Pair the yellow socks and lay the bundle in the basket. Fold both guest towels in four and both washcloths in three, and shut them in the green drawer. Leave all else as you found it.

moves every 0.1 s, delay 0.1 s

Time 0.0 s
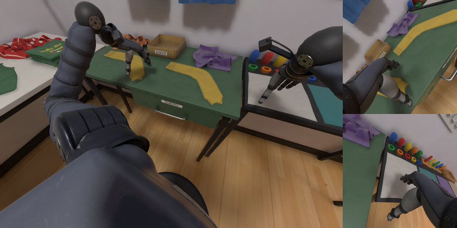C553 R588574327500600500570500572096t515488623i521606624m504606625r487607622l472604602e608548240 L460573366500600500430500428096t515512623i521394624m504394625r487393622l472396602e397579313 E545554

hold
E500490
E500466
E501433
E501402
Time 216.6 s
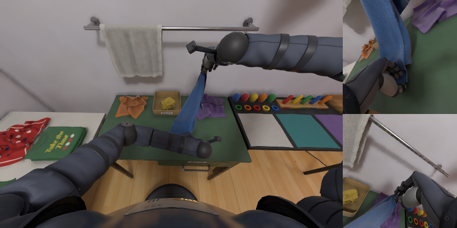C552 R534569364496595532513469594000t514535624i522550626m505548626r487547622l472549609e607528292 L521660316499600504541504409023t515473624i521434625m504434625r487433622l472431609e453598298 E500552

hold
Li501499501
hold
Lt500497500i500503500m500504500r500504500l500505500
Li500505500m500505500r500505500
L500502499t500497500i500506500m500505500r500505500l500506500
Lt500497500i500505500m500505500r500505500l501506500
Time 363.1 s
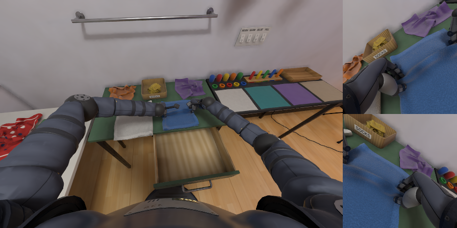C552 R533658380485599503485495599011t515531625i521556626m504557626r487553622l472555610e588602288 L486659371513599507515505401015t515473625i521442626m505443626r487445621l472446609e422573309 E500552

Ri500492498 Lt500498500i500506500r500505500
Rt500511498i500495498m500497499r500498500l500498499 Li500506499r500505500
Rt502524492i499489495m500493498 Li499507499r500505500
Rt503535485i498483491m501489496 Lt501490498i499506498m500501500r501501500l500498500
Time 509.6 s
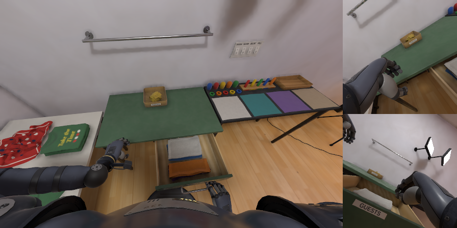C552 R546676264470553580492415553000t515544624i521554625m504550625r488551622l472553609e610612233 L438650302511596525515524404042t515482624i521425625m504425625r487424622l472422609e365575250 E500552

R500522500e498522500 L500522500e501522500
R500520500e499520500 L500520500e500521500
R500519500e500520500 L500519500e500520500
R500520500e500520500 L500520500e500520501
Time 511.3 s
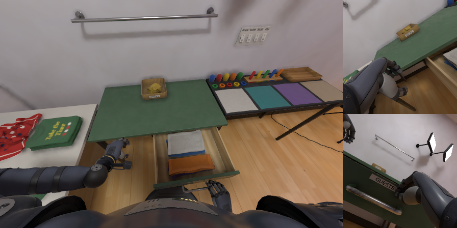C552 R546676265470552580492415553000t515544624i521554625m504550625r488551622l472553609e610611233 L438649302511596526515524404042t515482624i521425625m504425625r487424622l472422609e365575249 E500552

R498501511500500500500
R498501514
R498500519
R497500523
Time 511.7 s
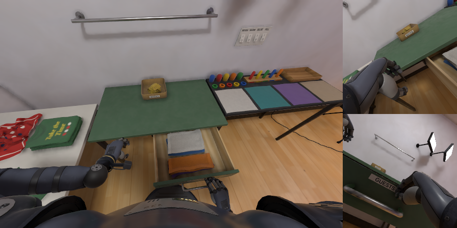C552 R545676271470552580492415552000t515543624i521553625m504549624r488551622l472553609e610611236 L438649302511596526515525404042t515482624i521425625m504425625r487424622l472422609e365575250 E500552

R497501526t501504499
R496501528
R496500529
R496500531
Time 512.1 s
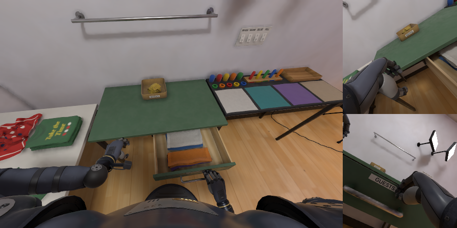C552 R544676281470552580492415552000t515543624i521553625m504549624r488551622l472553609e610611239 L438649302511596526515524404042t515482624i521425625m504425625r487424622l472422609e365575250 E500552

R495500532
R495500534
R495501534i500499500e496500517
R495501535
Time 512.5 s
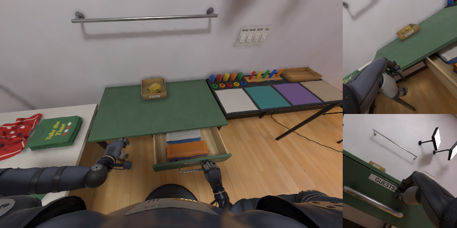C552 R542676295470552580492415552000t515543624i521553625m504549624r488551622l472553609e609611245 L438649302511596526515524404042t515482624i521425625m504425625r487424622l472422609e365575250 E500552

R494500535
R494500535t500504498
R494500534 L500500500
R495500533
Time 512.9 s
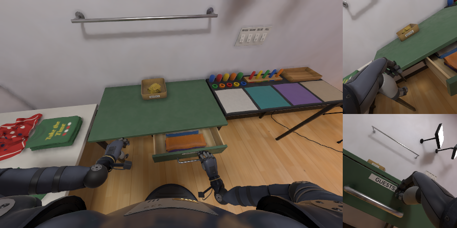C552 R540676307470552580492415552000t515543624i521553625m504549624r488551622l472553609e607612249 L438649302511596526515524404042t515482624i521425625m504425625r487424622l472422609e364575250 E500552

R495500532t500504499
R495500532
R495500530t500504499
R495500528
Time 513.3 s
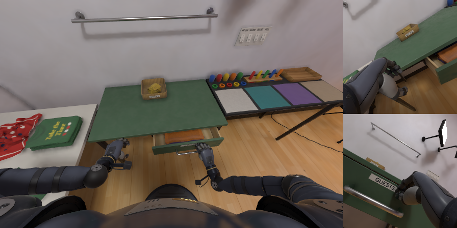C552 R538676319470552580492415552000t515542624i521552625m504549624r488551622l472553609e604612255 L438649302511596526515524404042t515482624i521425625m504425625r487424622l472422609e365575250 E500552

R495500525
R496500523e493500514
R496500521
R496500519
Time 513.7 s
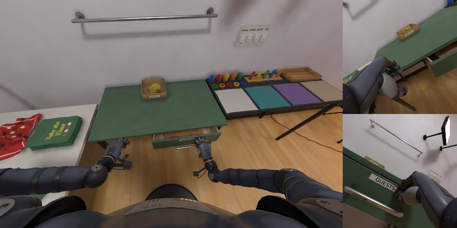C552 R537676329470552580492415552000t515542624i521552625m504549624r488551622l472553609e602612259 L438649302511596526515524404042t515482624i521425625m504425625r487424622l472422609e365575250 E500552

R497500515
R498500512
R498500509
R498500507
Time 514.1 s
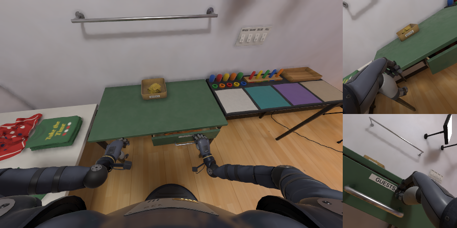C552 R536676334470552580492415552000t515542624i521552625m504549624r488551622l472553609e600613262 L438649302511596526515524404042t515482624i521425625m504425625r487424622l472422609e365575250 E500552

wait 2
R499500503
Ri500500499
hold
R499500505
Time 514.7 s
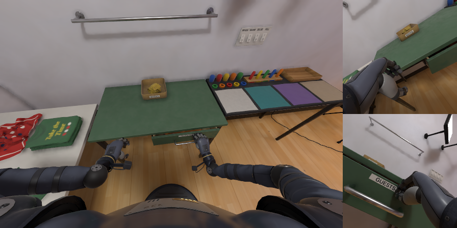C552 R536676335470552580492415552000t515543624i521553625m504549624r488551622l472553609e599613263 L438649302511596526515524404042t515482624i521425625m504425625r487424622l472422609e365575250 E500552

R498500508i500499500
R498500511
R498500512
R497500513
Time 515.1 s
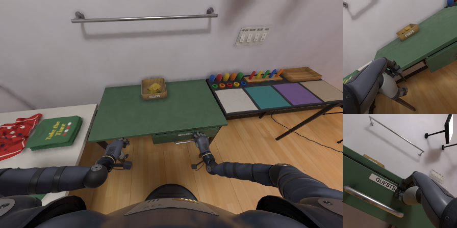C552 R535676337470552580492415552000t515543624i521553625m504549624r488551622l472553609e598613264 L438649302511596526515524404042t515482624i521425625m504425625r487424622l472422609e365575250 E500552

R497500512
R498500511
R498500509
hold
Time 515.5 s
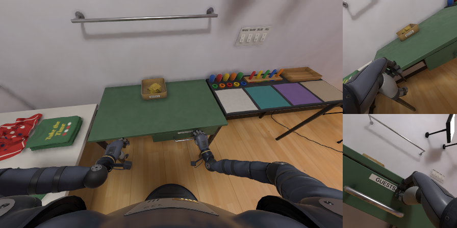C552 R535676341470552580492415552000t515543624i521553625m504549624r488551622l472553609e597613265 L438649302511596526515524404042t515482624i521425625m504425625r487424622l472422609e364575250 E500552

R499500504
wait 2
R499500506
R499500507
hold
R499500507
